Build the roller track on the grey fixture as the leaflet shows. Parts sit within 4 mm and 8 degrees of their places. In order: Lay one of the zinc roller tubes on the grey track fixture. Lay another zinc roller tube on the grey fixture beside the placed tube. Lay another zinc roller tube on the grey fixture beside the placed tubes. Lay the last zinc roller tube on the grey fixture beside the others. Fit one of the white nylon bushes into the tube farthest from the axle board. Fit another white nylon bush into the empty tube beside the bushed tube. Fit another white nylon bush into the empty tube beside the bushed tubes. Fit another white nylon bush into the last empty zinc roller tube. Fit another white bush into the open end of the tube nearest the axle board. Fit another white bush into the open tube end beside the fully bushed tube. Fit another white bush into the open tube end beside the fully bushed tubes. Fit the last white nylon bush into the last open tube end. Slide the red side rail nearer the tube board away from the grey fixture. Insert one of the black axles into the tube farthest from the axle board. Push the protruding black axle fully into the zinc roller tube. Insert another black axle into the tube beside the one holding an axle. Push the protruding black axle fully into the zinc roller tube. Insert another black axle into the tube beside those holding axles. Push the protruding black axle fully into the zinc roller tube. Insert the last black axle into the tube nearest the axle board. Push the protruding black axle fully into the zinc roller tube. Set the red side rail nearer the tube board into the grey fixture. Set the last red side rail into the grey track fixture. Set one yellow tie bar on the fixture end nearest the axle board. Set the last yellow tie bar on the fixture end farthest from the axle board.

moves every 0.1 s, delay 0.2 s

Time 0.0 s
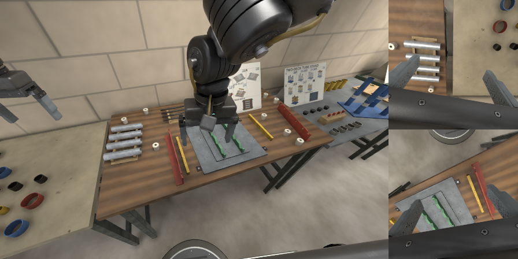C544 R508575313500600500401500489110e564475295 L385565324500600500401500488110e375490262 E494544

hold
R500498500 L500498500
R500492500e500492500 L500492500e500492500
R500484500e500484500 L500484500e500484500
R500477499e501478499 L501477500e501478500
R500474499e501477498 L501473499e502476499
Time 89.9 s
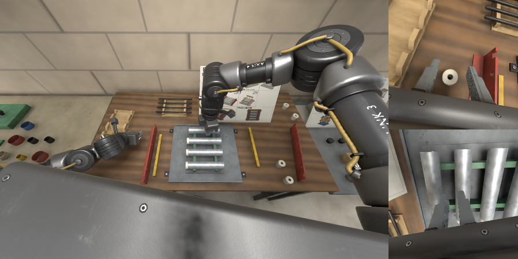C557 R514640336500600500520500402016e566542321 L423650339500571571600500501048e358600261 E510557

L500499501500500500500
Le501500500
hold
hold
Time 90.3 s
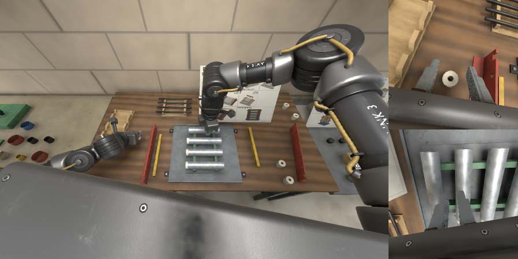C557 R514640335500600500520500402016e566542321 L423649340500571571600500501048e358600261 E510557

L502508497
L503517494
L501521494
L499518498
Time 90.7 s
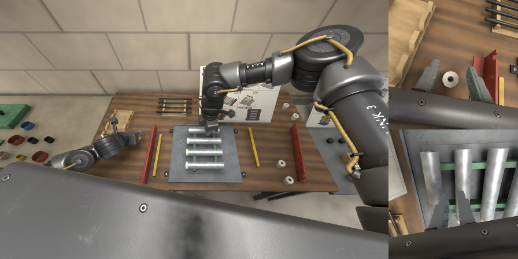C557 R514640335500600500520500402016e566542320 L424652339500571570600500500048e362607255 E510557

L499512500
hold
hold
hold
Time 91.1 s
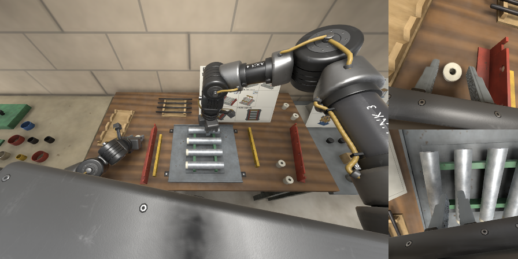C557 R514640335500600500520500402016e566542321 L424658338500571571600500500048e365611250 E510557

L501499499500500500460
L501499500500500500460
L500500500500500500460
L500500500500500500464
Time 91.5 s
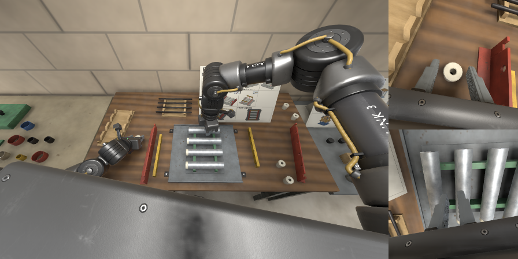C557 R514640335500600500520500402016e566542321 L424658338500571571600500501043e365611250 E510557

hold
L500500500
R502500501 L500498500
R513502506500503500500 L503484501499499498500
R524504510500506500500 L507471501498499496500
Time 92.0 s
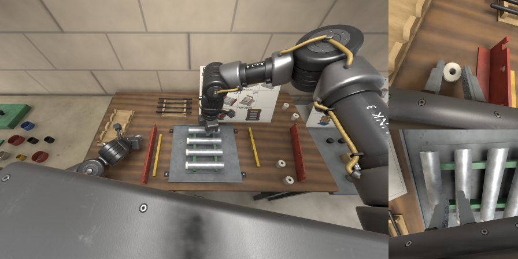C557 R514640335500600500520500402016e566542321 L424658338500571571600500501031e365611250 E510557

R525504511500506500500 L511473501498499495500
R521503509500505500500 L508483500497497494500e481449556
R516503507500504500500 L507490498496497494500e489454557
R515502506500504500500 L502492497496497494500e496458551
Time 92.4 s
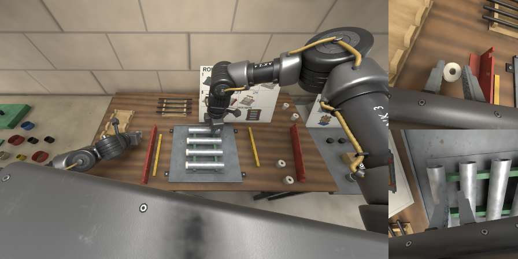C557 R522642339500600500514500401016e573543320 L427649339503572570600494502031e357596268 E510557

R515502506500504500500 L502493497496497494500e503468544
R517504507500504500500 L503492499495497493500e509474542
R520508509500505500500 L507490501494495492500e515480545
R523511510500506500500 L509489502493493490500e516481540
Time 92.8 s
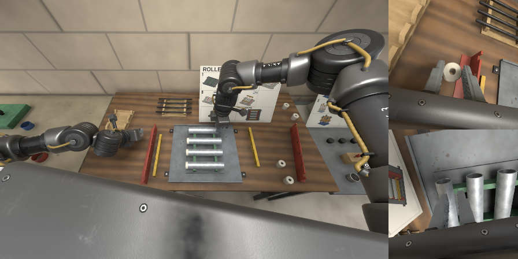C557 R529642342500600500508500400016e578544320 L429644338506574567599485507031e357582287 E510557

R518517508501504500500 L512487504492492488500e514482532
R509524504501502500500 L515487503490492486500
R500525500 L516488502490491485500
R496521500 L517489502490491485500
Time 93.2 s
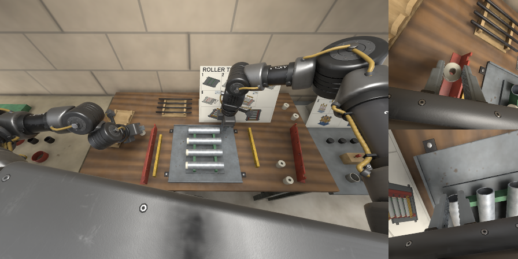C557 R536649346500600500501500400016e582549319 L434639339513579561594471518031e362575299 E510557

R496514500 L518492502490491486500
L519492502489491486500
L519494502489491486500
L518495501489491486500
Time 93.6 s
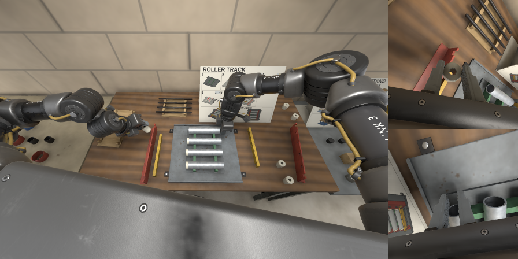C557 R535656346500600500501500400016e580554319 L441635340522583551582456536031e364572304 E510557

L518496501489491486500
L517497502488491487500
L518499502488491487500
L518500502487490488500
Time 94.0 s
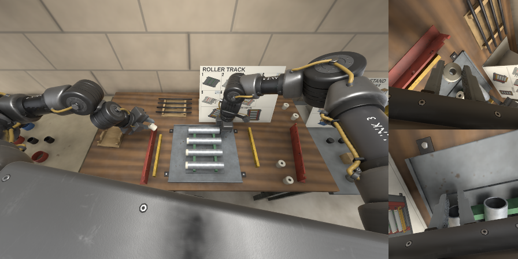C557 R535656346500600500501500400016e580554320 L448633341533585542566448554031e365572305 E510557

L518501502487490488500
L518501502487491488500
L517502502487491489500
L517503502486491489500
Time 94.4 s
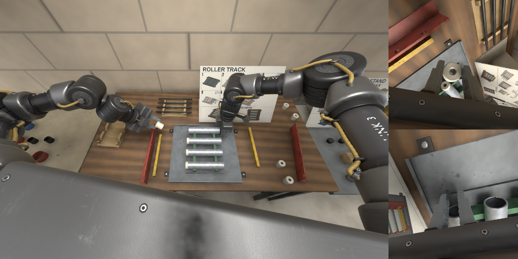C557 R535656346500600500501500400016e580554319 L456633342543585531548449571031e367573306 E510557

L517505501486491489500
L518506501486490490500
L518508502485491491500
L518510502485491490500
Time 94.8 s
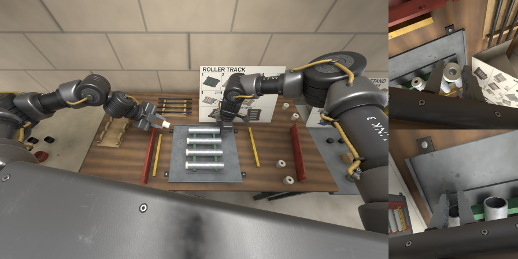C557 R535656346500600500501500400016e580554319 L463635343553582521530458586031e369577308 E510557

L517515502485491491500
L517519502485491491500
L517523502484492491500
L517526501484492492500
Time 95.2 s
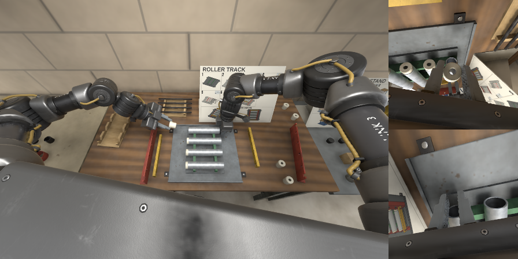C557 R535656346500600500501500400016e580554319 L470640344562578511513476596031e373583309 E510557

L516524501486493494500
L515519501490495495500
L514514501494497497500
L514510500497498499500
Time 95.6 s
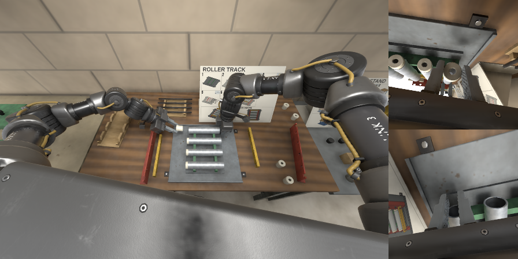C557 R535656346500600500501500400016e580554319 L477650345569572502501496600031e379591310 E510557

L511506500
hold
hold
hold
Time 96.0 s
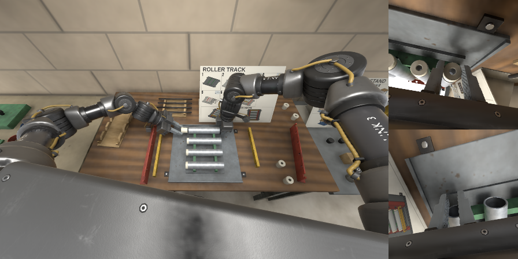C557 R535656346500600500501500400016e580554319 L482654345571571501499500600031e383594311 E510557

R497500499 L502500499
R496500500 L505500499
R497500500 L508500499
R499500500 L508499500
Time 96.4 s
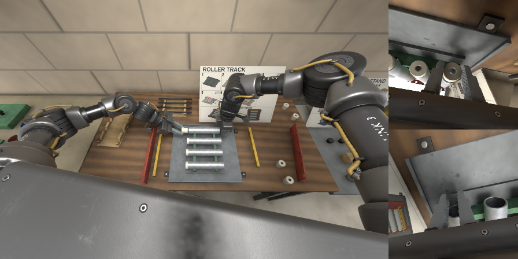C557 R535656346500600500501500400016e579554320 L483654345571571501499500600031e383594311 E510557

L509499500
L512500499500500500500
L512500499
L511500499
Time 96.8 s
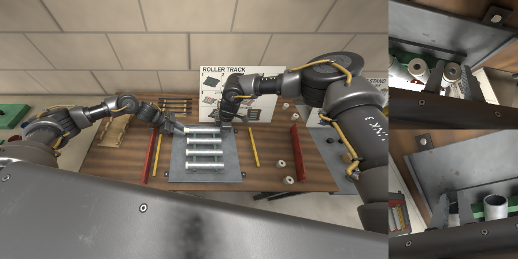C557 R534656346500600500501500400016e579554320 L486654345571571501499500600031e386595313 E510557

L507500500
hold
hold
L501500499
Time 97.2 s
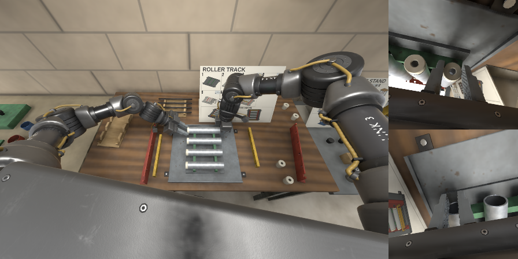C557 R535656346500600500501500400016e579554320 L490654345571571501499500600031e388596314 E510557

L500500500500500500513
hold
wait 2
R500499500 L498499500
R502493500 L491495499
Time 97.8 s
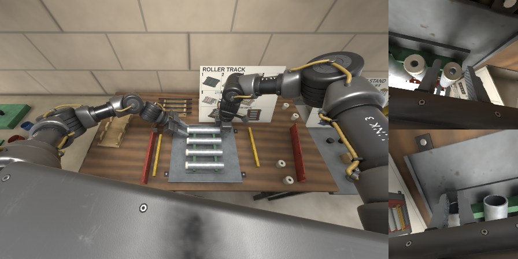C557 R534656346500600500501500400016e579554320 L490654345571571501499500600044e388596314 E510557

R505485500 L484491499
R504476499 L487493500
R502470499e505475499
R501471500 L500500500
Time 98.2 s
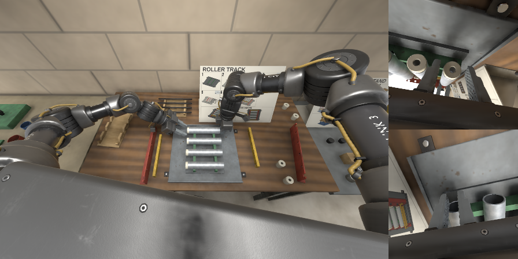C557 R535652346500600500501500400016e581550319 L485652345570571501498500600044e384594312 E510557

R504477501500500499532
R517485504501498497500
R534488509503495494500
R548491512504494491500
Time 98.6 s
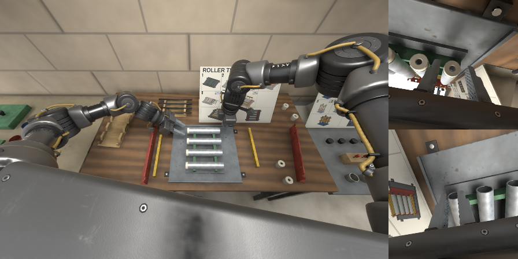C557 R537642346501600501501501400017e584543319 L485653345571571501499500600044e384594312 E510557

R556492515504493490500
R558493515504493490500
R559493515505493489500e518487492
R558495515505493489500e520494492
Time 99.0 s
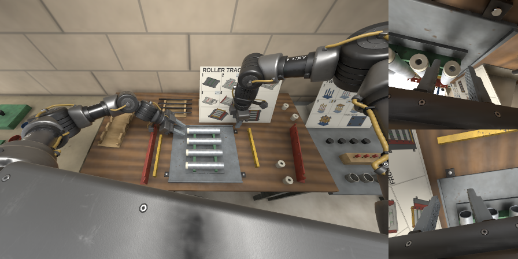C557 R557639352512599507511506401048e592538316 L485653345571571501499500600044e384594312 E510557

R558496515504492489500e522502492
R559497515504492489500 L500499500
R558499515503493489500e520505492
R557498515503493488500e520508492
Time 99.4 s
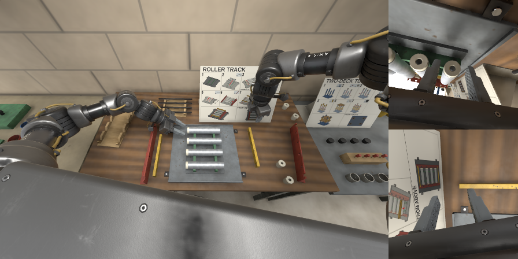C557 R581636359526595515523509403048e601536313 L485652345571571501499500600044e384594313 E510557

R556499514503493488500e519509492
R557500515503494488500e520513491
R558501515503494488500e521516490
R558504515503494488500e520521491
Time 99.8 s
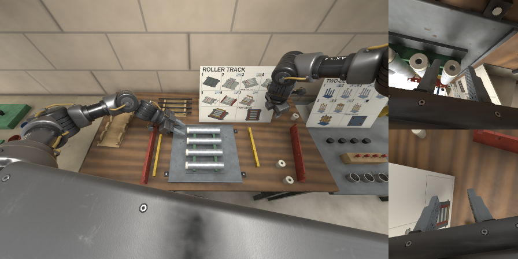C557 R605635365539589523534509406048e609539309 L485652345571571501499500600044e384594312 E510557

R557508515503493488500e519523491
R556513514503494488500e516527490 Le500500500
R553516514502494488500e513527492
R548519512502495489500e506526495
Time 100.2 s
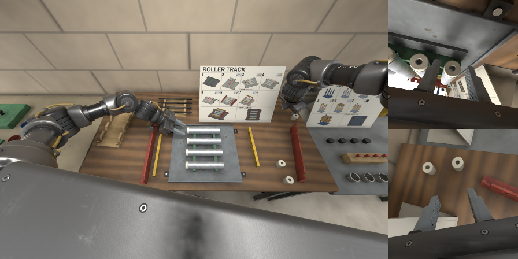C557 R629637372551581530544506410048e617549306 L485651345570571501499500600044e384594312 E510557

R543520511502496490500e504528495
R528520508501497493500e500527497
R515519504e497520499
R503512502501499499500
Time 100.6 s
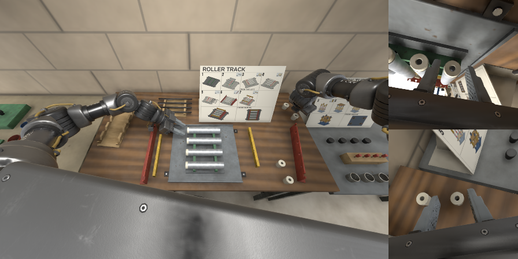C557 R648645377560572535550500413048e618560304 L485652345571571501499500600044e384594312 E510557

hold
hold
hold
hold
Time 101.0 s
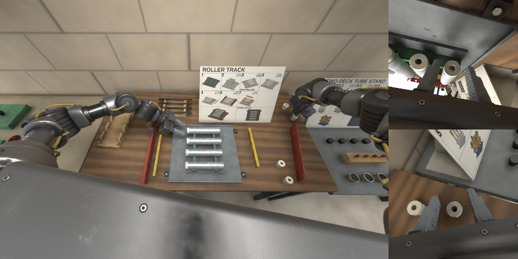C557 R650650378561571535551499414048e617563304 L485652345571571501499500600044e384594312 E510557

R496509501
R493517502
R493522501
R497519501
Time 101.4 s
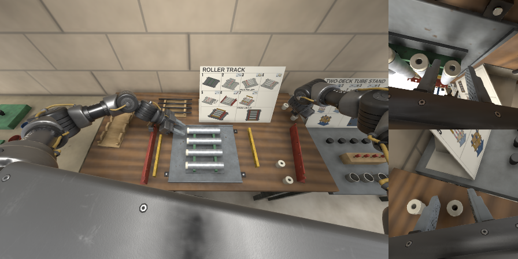C557 R649653378561571536551500414048e615566305 L485652345571571501499500600044e384594313 E510557

R499513499
hold
hold
hold
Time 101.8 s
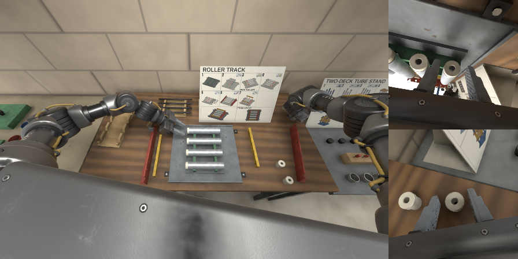C557 R648659378561571536551500414048e613570305 L485652345571571501499500600044e384594312 E510557

R500499500500500500460
R500500500500500500460
R501500500500500500460
R500500500500500500460
hold
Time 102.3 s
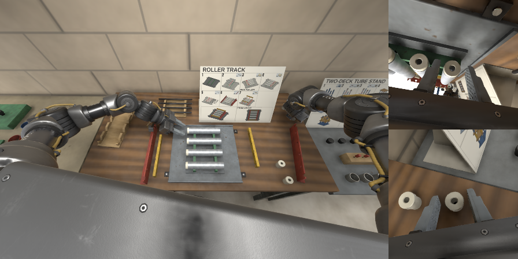C557 R648659378561571536551500414033e613570305 L485652345571571501499500600044e384594312 E510557

hold
R498492499500500501500 L500492500500500503472
R495478498500500503500 L500479500500500509500
R486470495500501507500 L501471500500500514500
